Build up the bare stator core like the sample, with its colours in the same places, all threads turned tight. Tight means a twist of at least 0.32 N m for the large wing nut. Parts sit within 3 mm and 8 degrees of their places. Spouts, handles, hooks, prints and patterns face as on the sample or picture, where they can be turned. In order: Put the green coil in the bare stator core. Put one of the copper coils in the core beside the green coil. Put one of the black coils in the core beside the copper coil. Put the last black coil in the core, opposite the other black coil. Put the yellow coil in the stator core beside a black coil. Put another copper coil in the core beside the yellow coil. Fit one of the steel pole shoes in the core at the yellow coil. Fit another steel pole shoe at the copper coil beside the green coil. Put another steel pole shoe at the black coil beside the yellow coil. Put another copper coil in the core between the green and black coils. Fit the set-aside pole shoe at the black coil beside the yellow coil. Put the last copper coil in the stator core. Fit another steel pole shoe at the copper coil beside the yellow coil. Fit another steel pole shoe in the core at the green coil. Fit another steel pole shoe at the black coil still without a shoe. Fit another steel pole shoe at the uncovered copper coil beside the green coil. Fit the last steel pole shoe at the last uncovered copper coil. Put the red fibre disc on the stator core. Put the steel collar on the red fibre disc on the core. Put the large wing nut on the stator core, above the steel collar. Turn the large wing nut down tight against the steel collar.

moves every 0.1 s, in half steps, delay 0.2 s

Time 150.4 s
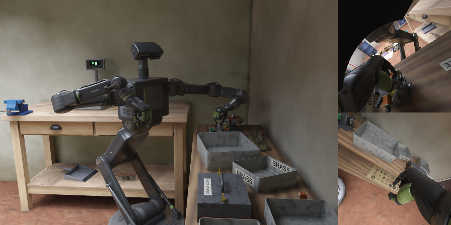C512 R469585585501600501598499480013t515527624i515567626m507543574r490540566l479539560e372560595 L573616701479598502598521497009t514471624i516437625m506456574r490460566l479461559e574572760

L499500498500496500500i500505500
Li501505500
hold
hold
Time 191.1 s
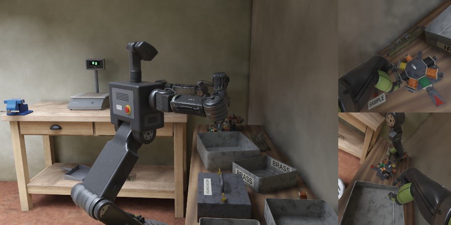C512 R565585643499600502530499595013t515527624i515567626m507543574r490540566l479539560e546560548 L574614701499600498400500510015t516475624i515433625m507455563r490457556l478458550e482564740

L494514502t502480494i503519494r500500501l500500501
L494520500t503467487i505531487m500500501
L492526502t505459481i507539481
L492530502i506540480m500499500
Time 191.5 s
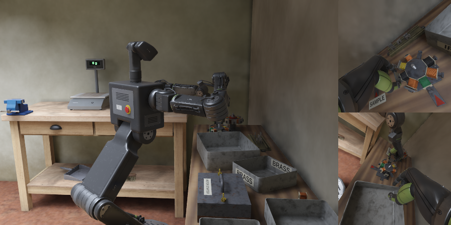C512 R565585643499600501530499595013t515527624i515567626m507543574r490540566l479539560e546560549 L574615701500600498400500510015t515475624i515434625m507455563r490457556l478458551e482564740

L492532502i506540480r500500499
L494532502m500500499
L495532504
hold
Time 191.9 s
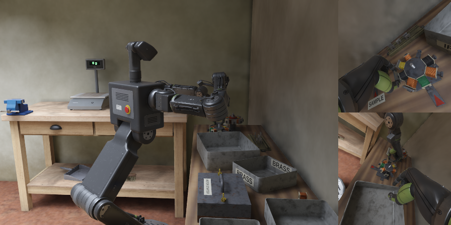C512 R565585643499600502530499595013t515527624i515567626m507543574r490540566l479539560e546560548 L574616701501600498400501510013t513471623i516432625m507455563r490457556l478458551e482565740

hold
L497522503t506465484i507540481
L496514501t505474491i505531489e503496497
L496508501t501491498i501511498
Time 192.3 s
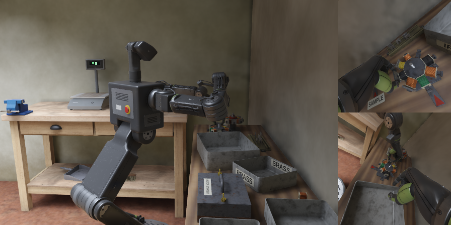C512 R564585643499600502530499595013t515527624i515567626m507543574r490540566l479539560e546560548 L574616701501600498400501510013t513471623i515431625m507455563r490457556l478458551e482565740

L496502501t500501500i501499500
L496502501t500502500i501497500
L496500501t500504500i500495500
L496488501t501507500i500495500m500501505r500502504l501502503
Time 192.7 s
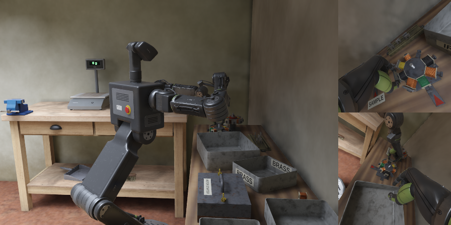C512 R565585643499600502530499595013t515527624i515567626m507543574r490540566l479539560e546560549 L574616700499600498400500510015t513473623i515430625m507455563r490457556l478458551e482564740

L498474499502500499500t503497501i500506500m500501512r500503510l501503508
L498468499503500497500t502490501i500512500
L498470499i500512500
L496480501t500497500i500502499
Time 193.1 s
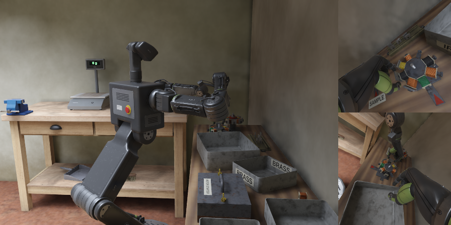C512 R565585643499600501530499595013t515527624i515567626m507543574r490540566l479539560e546560549 L574615701499600498400499510022t513478623i515426625m507456566r490459558l478460553e482563740

Lt501492498i502509498m500500499r500499499l500500499
Lt501491497i502510497m500500497r500499498l500499498
Lt500498501i500503501m499500500r500500501l500500501
Lt499501502i499499502
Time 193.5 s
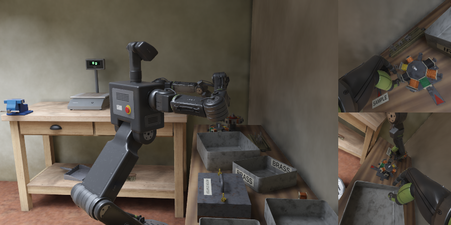C512 R565585643499600501530499595013t515527624i515567626m507543574r490540566l479539560e546560549 L574610701500600500400500510007t515468624i515436625m507456575r490460566l478461559e482561740

Lt500495498i500505498m500501500r500500501l501500500
L498500501t500499499i500502499m500500501l501500500
L498504501t500502501i500499501
L496510501i499496502m500500501
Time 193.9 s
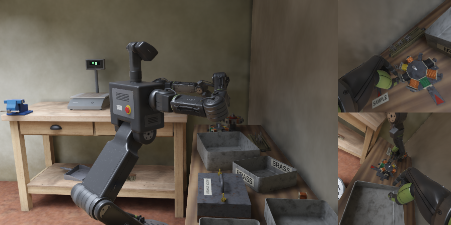C512 R565585643499600501530499595013t515527624i515567626m507543574r490540566l479539560e546560549 L574610701500600500400500510000t515462624i516444625m506456574r490460566l478461559e482561740

L494512500t500502501
L492514500
L492522500
L490530503
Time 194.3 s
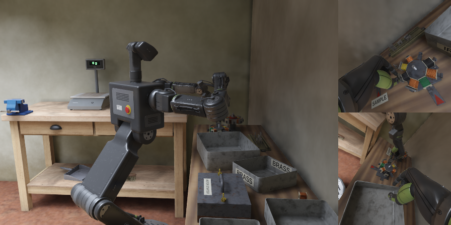C512 R565585643499600501530499595013t515527624i515567626m507543574r490540566l479539560e546560549 L574611701500600500400500510000t515463624i516442626m506457575r490460566l479461559e482561740

L490536503
L493540506
L494540508
hold
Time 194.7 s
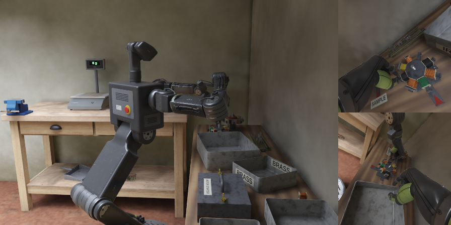C512 R565585643499600502530499595013t515527624i515567626m507543574r490540566l479539560e546560549 L573612700502600499401503510000t515464624i516443625m506457575r490460566l479461559e481562741

Lt499500500
hold
hold
L495542512
L498548515i500498501
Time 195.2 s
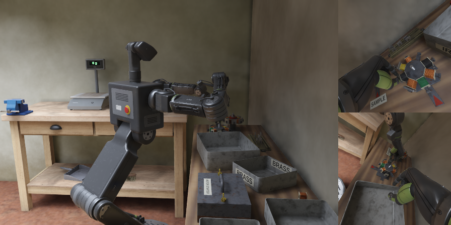C512 R564585643499600502530499595013t515527624i515567626m507543574r490540566l479539560e546560549 L573612700503600499401503510000t516464624i516443625m506457575r490460566l479461559e481563741

L496550514
L495550512
Lt498499500i499497501
hold
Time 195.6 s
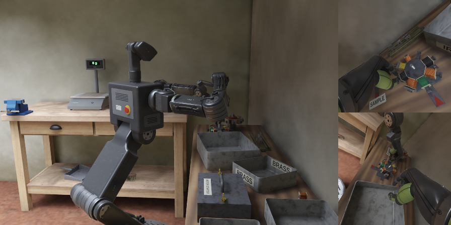C512 R564585643499600502530499595013t515527624i515567626m507543574r490540566l479539560e546560549 L574614700503600499401503510000t516465624i516443625m506457575r490460566l479461559e481564741

Lt498499500
Lt498499500i499497501
R504498505t500496500i500504500
R504490501500506500500 L497532509i499496501
R507482494501512502500 L495522506t498499500
R511476480501522502500 L497512503
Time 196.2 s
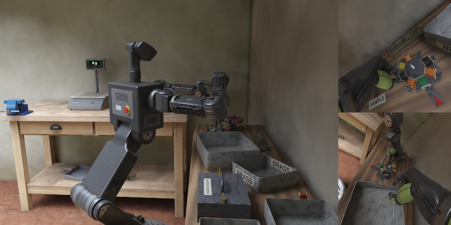C512 R564585643499600502530499595014t515526624i515568626m507543574r490540566l479539560e546560549 L573614700502600499401503510000t515464624i516443625m506457575r490460566l479461559e481564741

R515474466501530504500 L498500501
R518478455501534504500 L498488501e505486496
R518484449501536504500 L496472501i499497501e503476497
R517486445501536504500 L485444505502498499500t501500500i500501500
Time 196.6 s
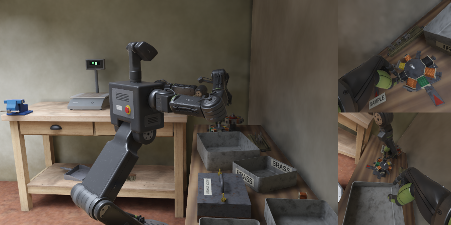C512 R567580638498600503544499590019t515523624i516571626m507543574r490540566l479539560e543560546 L573614700500600499400500510000t514463624i516442625m506457575r490460566l479461559e482564740

R516490443501536502500 L468426512t501501500
R518492442501536502500e459506475 L448420522500496500500i500502499
R518494442501536504500e460510477 L430428531498494501500
R521496444502536501500 L420438539500494500500t501500500
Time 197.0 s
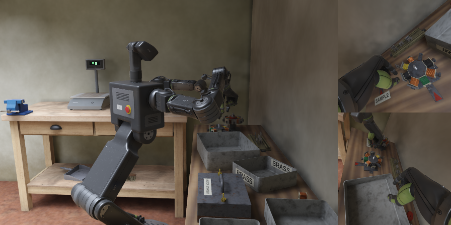C512 R572578626496600505567499574019t515523624i516571626m507543574r490540566l479539560e534560540 L571604701500600501400500509000t514463624i516441626m506457575r490460566l479461559e479557743

R520498442502536501500 L414448540500494500500
R520500440502536501500 L410456540498494501500e428470545
R520500440502536501500 L408460542499492502500
R520502440502536501500 L404466543501492502500
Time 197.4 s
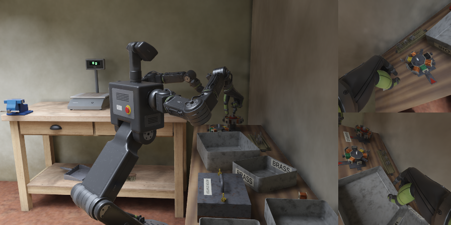C512 R576577613495600509585500553019t515523624i516571626m507543574r490540566l479539560e525561535 L555591709501600500400501504000t515464624i516442625m506457575r490460566l479461559e466550753

R521504439502536501500 L405472545501494502500
R521504439502536501500e468500491 L405476545499494502500
R521504439502536499500e475504495 L405478545498494501500
R521504439502536499500 L403480546498494501500
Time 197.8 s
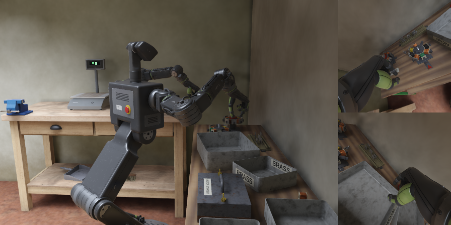C512 R582578600496599513596500528019t515523624i516571626m507543574r490540566l479539560e516561532 L535583719501600500400501498000t515464624i516442625m506457575r490460566l479461559e447546763

R520506440502536499500 L403482546501494502500
R520508440502536499500 L404486548501492502500
R521508439502536499500 L404488548499492502500e393506499
R521508439502536499500 L402492548499494502500
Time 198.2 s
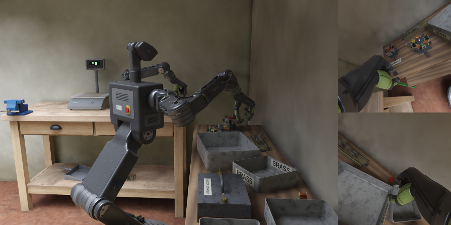C512 R587580586499599516600500501019t515523624i516571626m507543574r490540566l479539560e510561531 L514579729501600500400501494000t515464624i516442625m506457575r490460566l479461559e426547767

R522510441501536498500 L403494546500494500500
R522510441501536498500 L404498548500492500500
R522512441501536498500e496504499 L404502548501492502500
R522512441501536498500e493502498 L406506547501494502500
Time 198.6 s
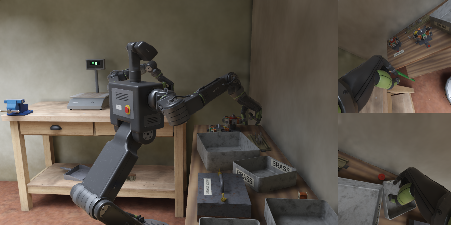C512 R592582573504598518597500474019t515523624i516571626m507543574r490540566l479539560e505560530 L493577739501600500401501488000t515464624i516442625m506457575r490460566l479461559e401551766

R522514441503536497500e496498499 L407510547501494502500
R522514441501536498500e500494500 L409518546501492502500
R522516441501536498500e504496501 L418526541500492500500
R523516443501536498500e506502500 L446530529
